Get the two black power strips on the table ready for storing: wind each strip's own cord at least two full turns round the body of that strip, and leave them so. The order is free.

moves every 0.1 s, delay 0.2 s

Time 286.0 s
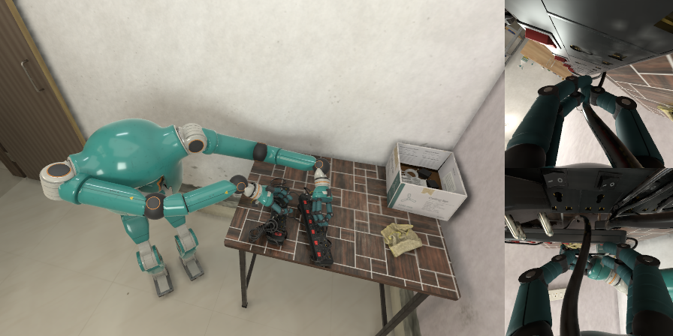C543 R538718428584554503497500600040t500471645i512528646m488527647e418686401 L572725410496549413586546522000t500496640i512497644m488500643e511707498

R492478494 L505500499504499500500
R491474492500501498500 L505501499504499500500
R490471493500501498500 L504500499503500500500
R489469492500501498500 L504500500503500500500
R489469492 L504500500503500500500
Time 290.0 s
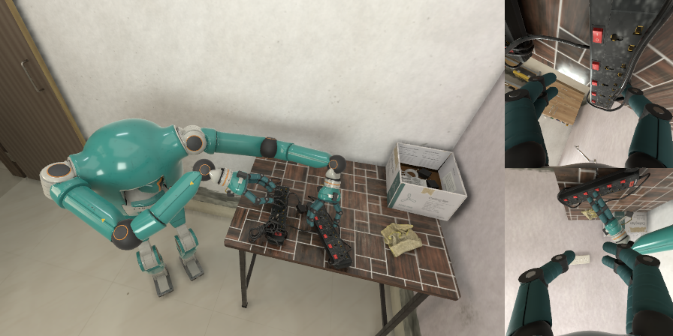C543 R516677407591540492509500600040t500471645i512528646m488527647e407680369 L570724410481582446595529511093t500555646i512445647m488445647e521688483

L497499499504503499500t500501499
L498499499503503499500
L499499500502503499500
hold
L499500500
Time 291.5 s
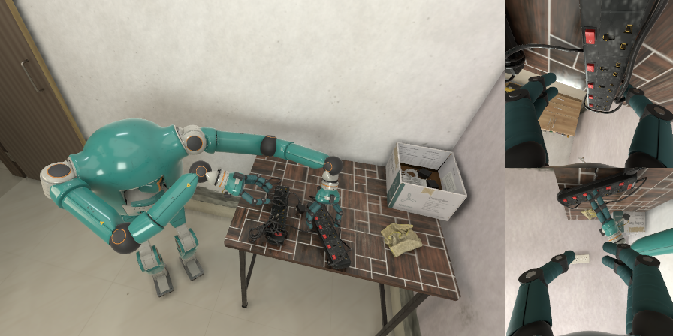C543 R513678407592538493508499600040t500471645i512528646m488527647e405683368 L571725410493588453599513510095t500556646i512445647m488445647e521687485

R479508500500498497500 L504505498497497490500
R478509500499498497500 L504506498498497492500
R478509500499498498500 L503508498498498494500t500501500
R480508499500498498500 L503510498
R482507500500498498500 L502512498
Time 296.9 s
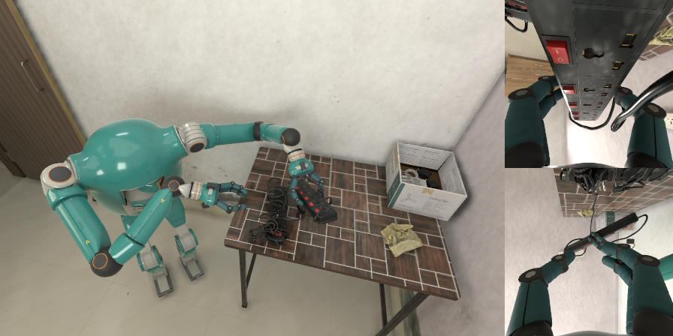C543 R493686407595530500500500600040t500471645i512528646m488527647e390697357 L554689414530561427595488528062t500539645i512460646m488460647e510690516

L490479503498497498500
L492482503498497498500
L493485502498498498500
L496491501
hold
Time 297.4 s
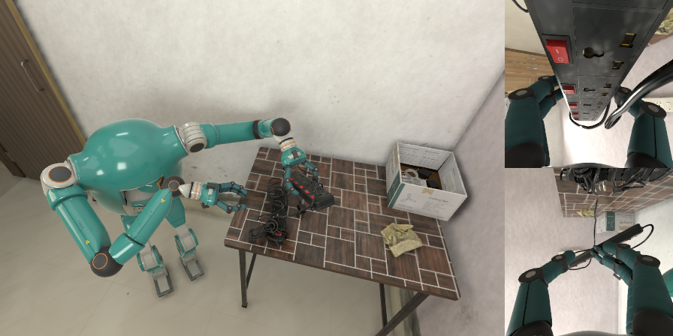C543 R493686407595530500500500600040t500471645i512528646m488527647e390697357 L548678416536557426593485534062t500539645i512460646m488460647e510688517

hold
hold
L497491502500498499500
L495483503500497498500
L493479503500496497500
L493476503500495496500
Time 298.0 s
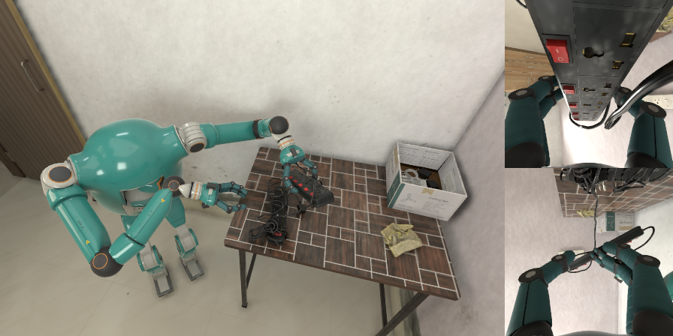C543 R493686407595530500500500600040t500471645i512528646m488527647e390697357 L547675416538556426592484536062t500539645i512460646m488460647e510687517

L493472504500494495500
L491468505500494495500
L490466506501493495500
L490464505501493495500
L491462505501493495500
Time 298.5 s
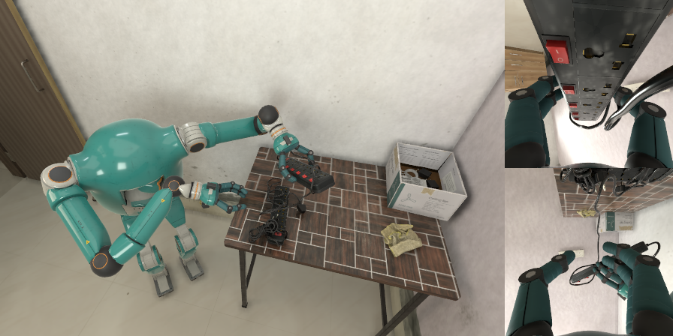C543 R493686407595530500500500600040t500471645i512528646m488527647e390697357 L544661418549552430587477544062t500539645i512460646m488460647e512679515

L491461506501493495500
L491459507501493495500
L492459507501493495500
L493459506501494495500
L494459506502495495500
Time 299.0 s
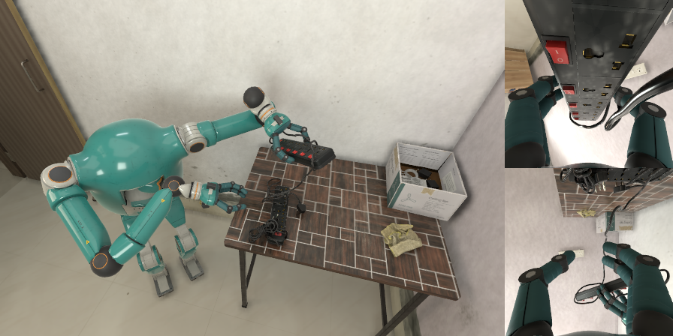C543 R493686407595530500500500600040t500471645i512528646m488527647e390697357 L539640422563548439577468555062t500539645i512460646m488460647e515664510

L495458507502495495500
L495459507502495496500
L495461506502496497500
L496463506502496497500
L497464506502496496500
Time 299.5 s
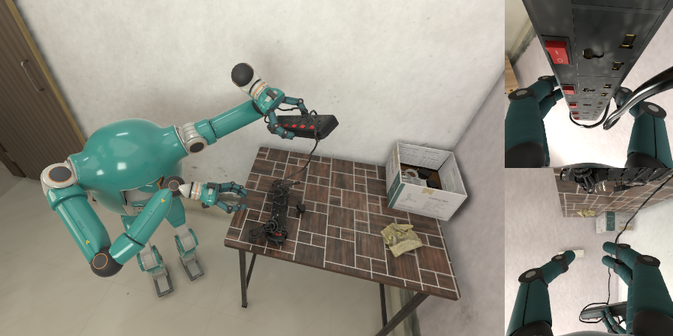C543 R493686407595530500500500600040t500471645i512528646m488527647e390697357 L537618426573544447568460561062t500539645i512460646m488460647e513646504

L497467506501497497500
L497470505501497498500
L498474504501498498500
L498477504501498498500
L498481504501498498500
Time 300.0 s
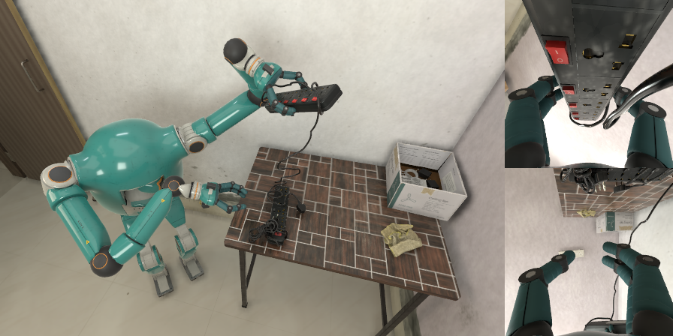C543 R493686407595530500500500600040t500471645i512528646m488527647e390697357 L535599429578542453562455564062t500539645i512460646m488460647e509633499

L499489502
hold
hold
hold
hold
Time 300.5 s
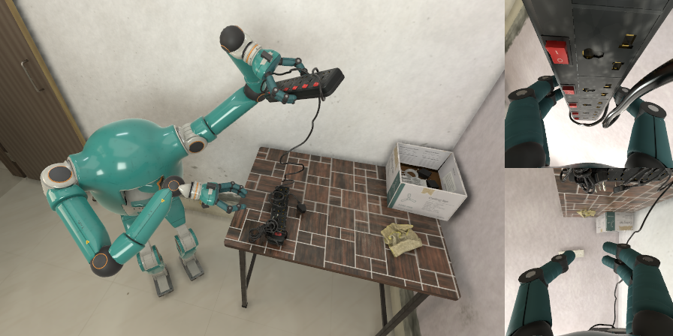C543 R492686407595530500500500600040t500471645i512528646m488527647e390697357 L535592430580541456560452564062t500538645i512460646m488460647e506627497

hold
hold
hold
hold
hold
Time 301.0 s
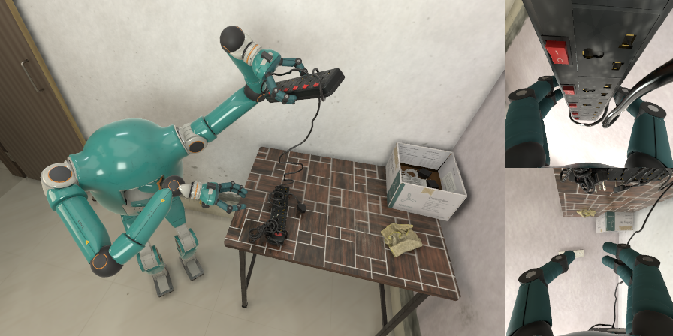C543 R493686407595530500500500600040t500471645i512528646m488527647e390697357 L535592430580540456560452565062t500538645i512460646m488460647e506627497

R501499505t500499500i500501500m500502500
R502497510500499499500t500490500i500509500m500510500
R503494517500497497500
R504492524501496497500i500508500
R505491529501495496500t500497500
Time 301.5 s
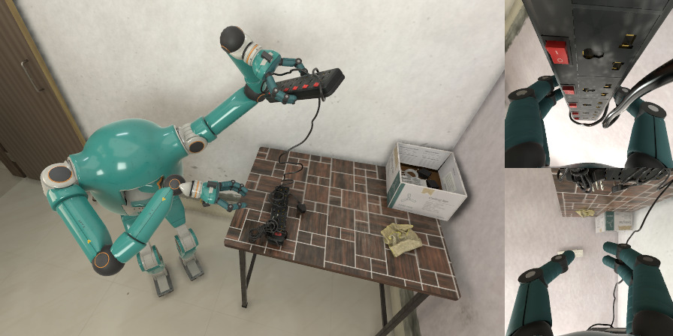C543 R493685409596529500500500600044t500469646i512530646m488530647e391697358 L535592430580540456560453565062t500538645i512460646m488460647e506627497

R506490532500494496500
R506490533500495496500
R506490533501495496500
R505490531501495496500
R504492526500496496500
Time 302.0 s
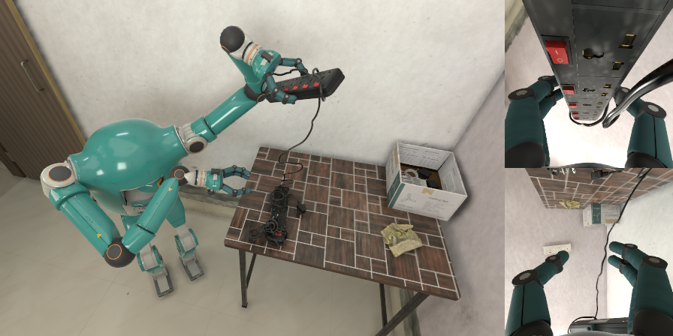C543 R496680425597523510490500600059t500461646i512537646m488537647e398696365 L535592430580540456560453565062t500538645i512460646m488460647e506627497

R503494519500497497500
R502496512500497498500
R501498505
hold
hold
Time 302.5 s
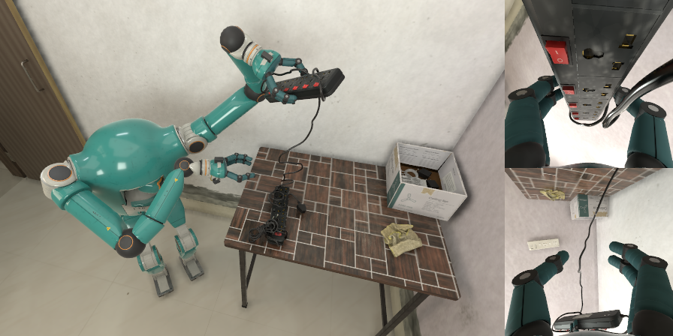C543 R499676438597517516484500599059t500461646i512537646m488537647e404696372 L535592430580540456560453565062t500538645i512460646m488460647e506627497

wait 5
R503503501502500500500t500505500i500495500m500495500
R507508503503500501500
R514515507505499501500t500505500i500495500m500495500
R519520509507498501500t500505500i500495500m500495500
R523524511509497501500i500498500m500497500
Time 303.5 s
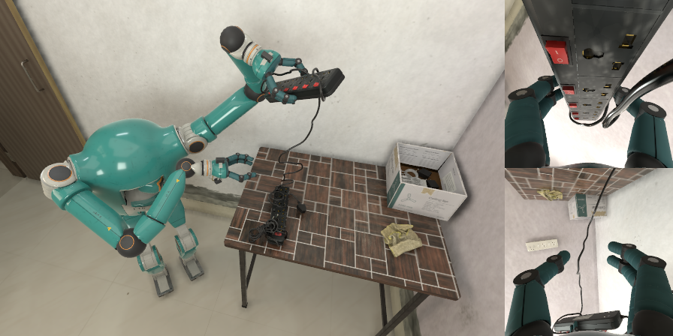C543 R501677439597517518483498598053t500464646i512535646m488534647e404697373 L535592430580540456560453565062t500538645i512460646m488460647e506627497

R526527512510497501500t500512497i500491498m500491498
R527528512511497502500t500504499i500497499m500497499
R526528512511498502500t500499500i500499500m500499500
R524525511509498501500i500502501m500503501
R521522510508498501500
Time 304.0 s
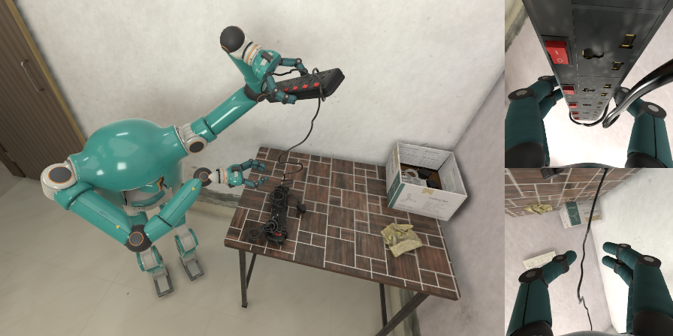C543 R514691445596515525478480596035t500474644i512527645m488526646e405705382 L535592430580541456560453565062t500538645i512460646m488460647e506627497

R515516507506498501500
R509510505504499501500
R504505502
hold
hold
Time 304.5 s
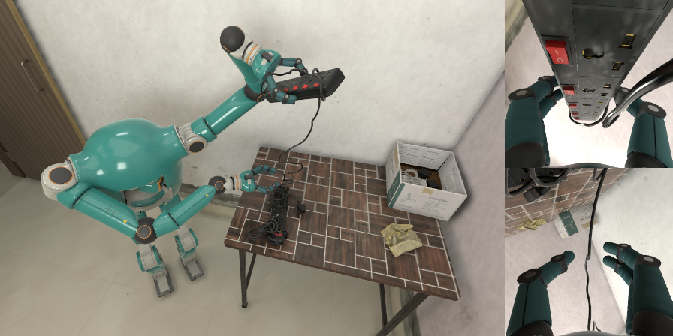C543 R524701450594513530476467591042t500470645i512529646m488529647e407708392 L535592430580541456560453565062t500538645i512460646m488460647e506627497

R503501501500500498500t500504500i500496500m500496500
R506502502501501497500m500495500
R510502504502502495500t500504500i500496500m500495500
R512502506502502494500t500504500i500496500m500495500
R513504505502503493500t500504500i500496500m500495500
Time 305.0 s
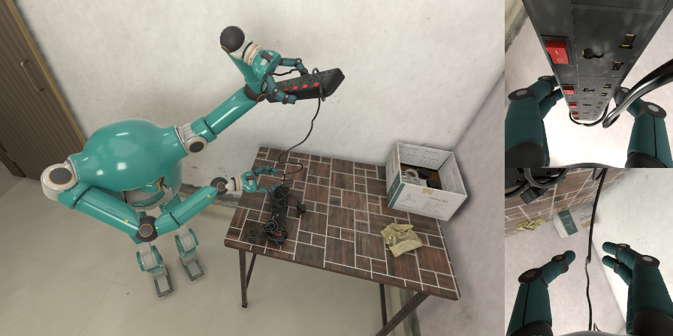C543 R526702450595511530475467591037t500472645i512527646m488527647e407709395 L535592430580540456560453565062t500538645i512460646m488460647e506627497

R512504505502503493500t500504500i500496500m500495500e503500519
R510503505501503495500t500504500i500496500m500495500e508488504
R507501504501502496500t500504500i500496500m500495500e509484498
R504500502t500504500i500496500m500495500e505490499
Rt500504500i500496500m500495500e502496499
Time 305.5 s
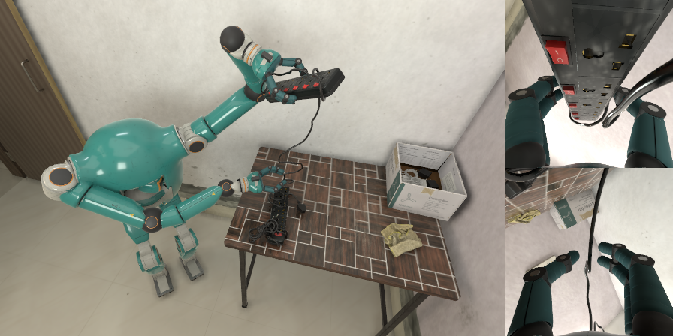C543 R532703453597500526476467591027t500477645i512522646m488520647e409709404 L535592430580540456560453565062t500539645i512460646m488460647e506628497

Rt500504500i500496500m500495500
Rt500504500i500496500m500495500
Rt500504500i500496500m500495500
Rt500504500i500496500m500495500
Rt500504500i500496500m500495500
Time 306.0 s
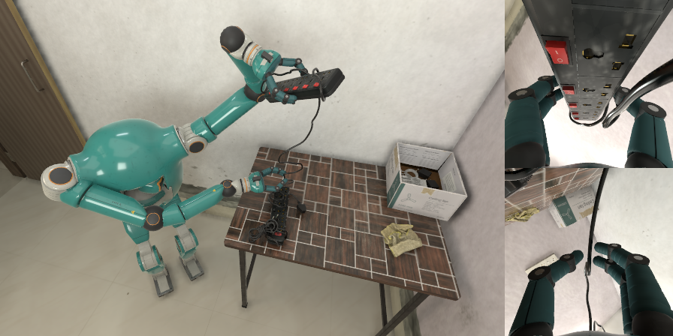C543 R534704453597497525476467591013t500484645i512516646m488513647e411707404 L535592430580541456560453565062t500538645i512460646m488460647e506628497

Rt500504500i500496500m500495499
Rt500504500i500496500m500494499
Rt500505500i500495500m500494500
Rt500505500i500495500
Rt500501499i500494499m500493499
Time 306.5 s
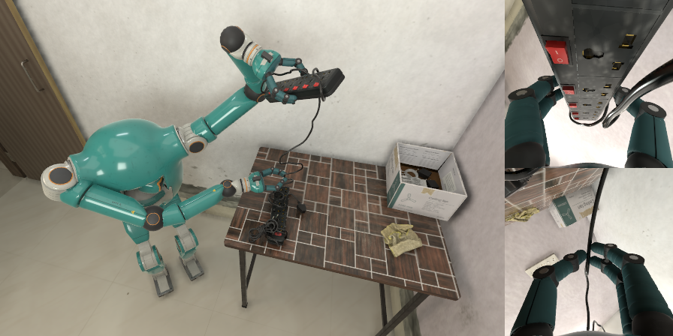C543 R534703453597497525476467591004t500488646i512511647m488508647e411707404 L535592430580540456560453565062t500538645i512460646m488460647e506628497

Rt500501499i500493499m500496498
Ri500492499
Ri500492499
Rt500506498i500495498m500494498
Rt500517492i500488493m500485493
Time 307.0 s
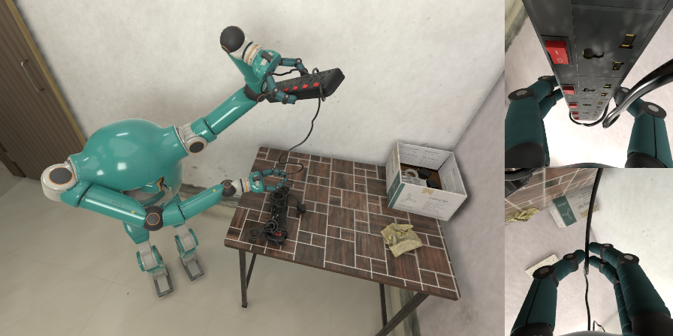C543 R534703453597497525476467591003t500486647i512507648m488506648e411707404 L535592430580540456560453565062t500538645i512460646m488460647e506628497

Rt500527486i500480489m500478489
Rt500531482i500477486m500474485
Rm500474486
hold
Rt500529483i500479488
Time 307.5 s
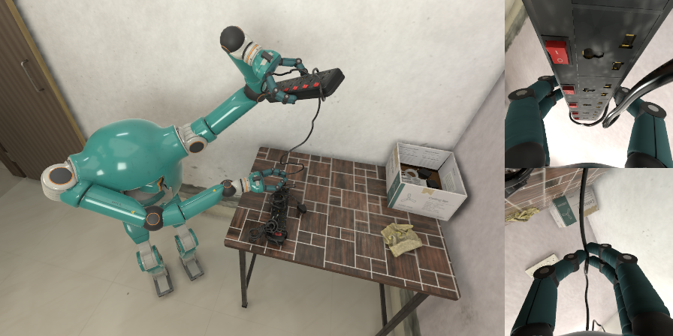C543 R534703453597497525476467591000t500488646i512504647m488506648e411707404 L535592430580540456560453565062t500538645i512460646m488460647e506628497

R500499500 L501498501
R501496497498500500500 L506493504501500499500
R503492494496500500500 L511488508
R504490492494501500500 L514485512501499499500
R504490491493501501500 L517484514501499499500
R505490491493501501500 L519483516502499499500
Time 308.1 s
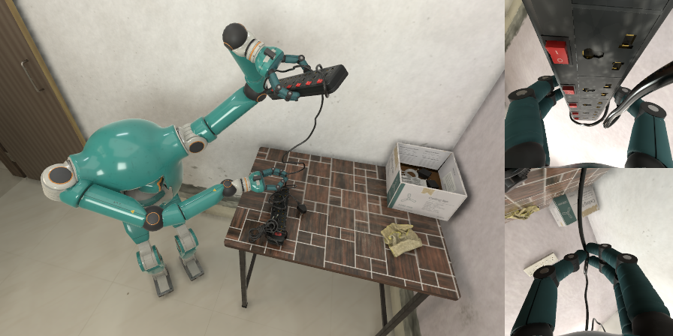C543 R534702452597498525476469592000t500488646i512504646m488505648e412704402 L538589432580540456560452564062t500538645i512460646m488460647e506627497

R506489490492501501500 L521483519502499498500
R506489489491501501500 L523483522502499498500
R506489489491501501500 L524484524503498499500
R506490489490502502500 L524486526504498499500e498496497
R506490488489502502500 L524487528504498498500
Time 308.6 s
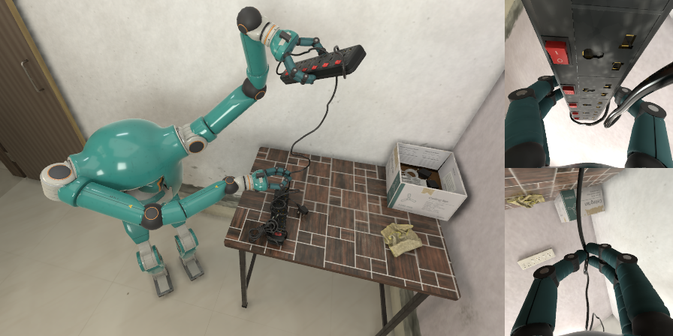C543 R537696447597503523478483596000t500488646i512504646m488505648e415693396 L550580441582540458558448563062t500538645i512460646m488460647e504625497

R506492488489502501500 L524491530504498499500
R506493486488502501500 L523491532504498499500
R505492486486502502500 L522493532506497498500
R505491483486502502500 L520494532507496498500
R504489478488503501500 L518494534508496497500
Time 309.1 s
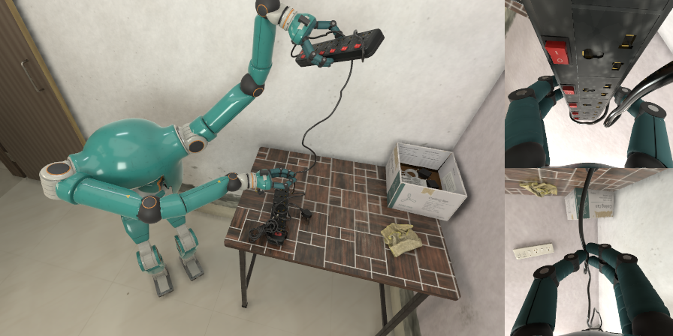C543 R541692440598510518482503598000t500488646i512504646m488505648e418679393 L564575457583542464555443561062t500538645i512460646m488460647e502621496

R504486475491503499500 L514494532510495496500
R503482475494503498500 L508491525511494495500
R501481475496503498500e498485489 L504489517512493494500
R500481477497503497500e497486489 L502488509512493493500
R500483479498503497500 L503489504511493492500
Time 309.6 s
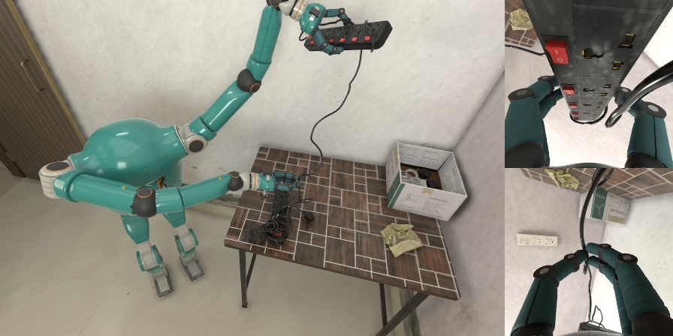C543 R543685427599513510487522597000t500488646i512504646m488505648e418668390 L573572474588542478547430554062t500538645i512460646m488460647e499618497

R500485482498503498500 L505492500510493492500
R500487483497502498500 L509496498510493492500
R500488485496502498500 L513500496511494492500
R501489487496502499500 L516502494511495492500
R501491489497501499500 L518505494511495492500
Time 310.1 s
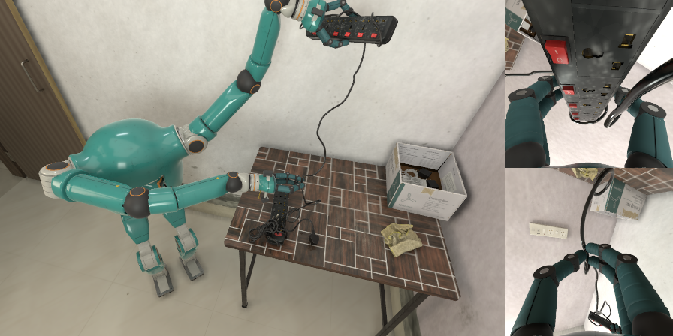C543 R543676416599509505493527596000t500488646i512504646m488506648e416662385 L576567477595531497529414543062t500538645i512460646m488460647e499619496

R501493488497501499500 L519507494511496492500
R501494488497502499500 L519510493511497493500
R501495490497502499500 L518510493510498494500
R500497491498501499500 L516510493510498494500
R499498492498501499500 L513510493509499495500
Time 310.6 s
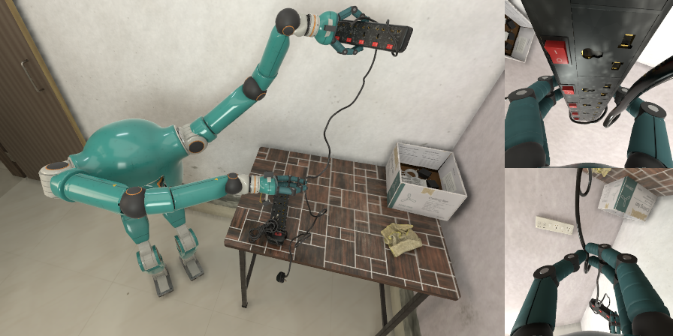C543 R544671409600507501496534594000t500488646i512503646m488506648e415659383 L587571474598516510513404525062t500538645i512460646m488459646e505626496

R499499492498501499500 L512509493508499496500
R499500493 L510507495506499497500
R499500496499500500500 L504504497503500498500
hold
hold
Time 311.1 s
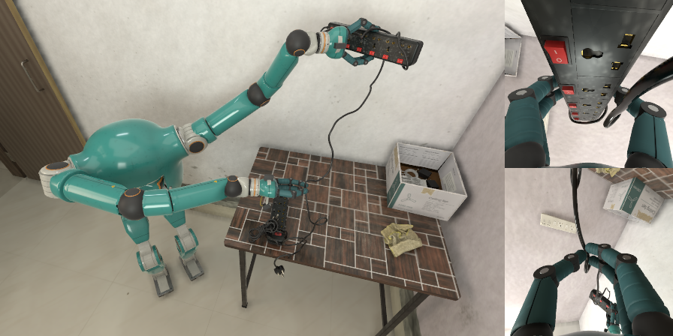C543 R543670405600506499499537593000t500489646i512503646m488506648e414659381 L594576470599505514503401510062t500538645i512459646m488459646e509633497

hold
hold
hold
hold
hold
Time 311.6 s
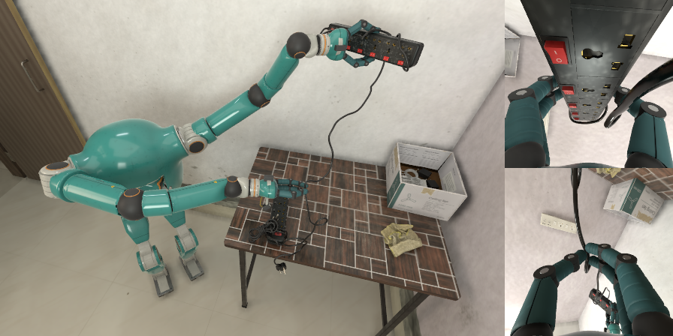C543 R543670404600506499498538593000t500489646i512503646m488506648e414659381 L594577470599504514503400509062t500538645i512459646m488459646e509634498

hold
hold
hold
hold
hold
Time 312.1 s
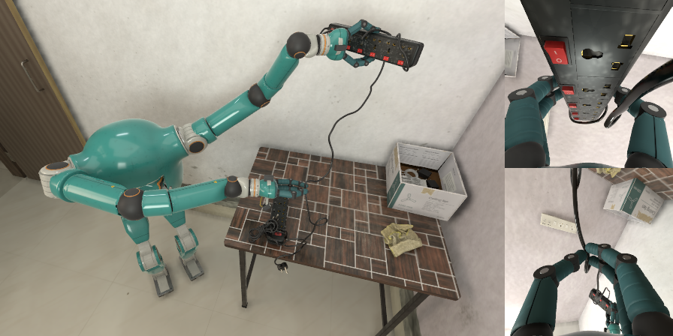C543 R543670404600506499498538593000t500489646i512503646m488506648e414659381 L594576470599504514503400509062t500538645i512459646m488459646e509634498

L500499500
hold
hold
hold
hold
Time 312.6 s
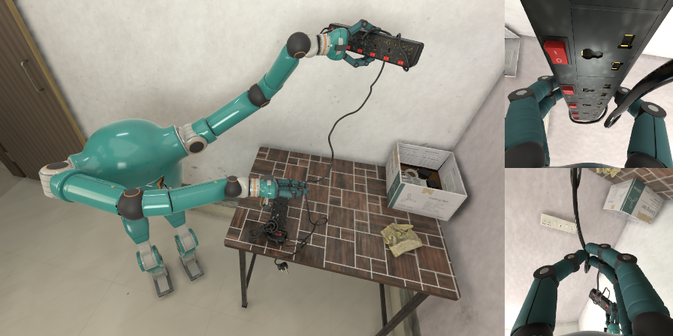C543 R543670404600506499498538593000t500489646i512503646m488506648e414659381 L594576470599504514503400509062t500538645i512459646m488459646e509633498

hold
R501497498499501500500 L504500500502500497500
R501494496499501499500 L509502499504499495500
R502493495498501499500 L512505497505499493500
R502492493498501499500 L512506496506500492500
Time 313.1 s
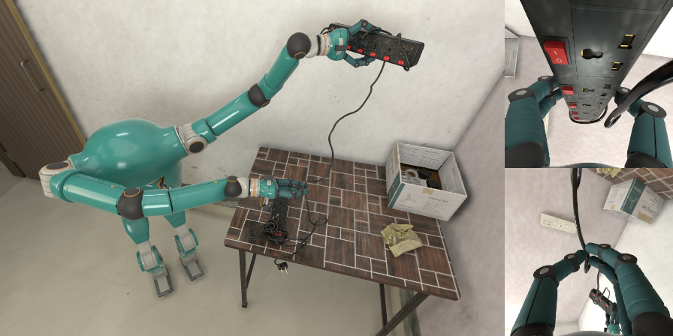C543 R544670404600506499499538592000t500489646i512503646m488506648e415658381 L595576470599502514501400508062t500538645i512459646m488459646e510634498

R501492493498501499500 L512507497507500491500
R500492491497501499500 L513508496508500490500
R500492490496501499500 L513511495508500490500
R500491489496501499500 L513513495508499489500
R500491489497501499500 L513516496509498488500
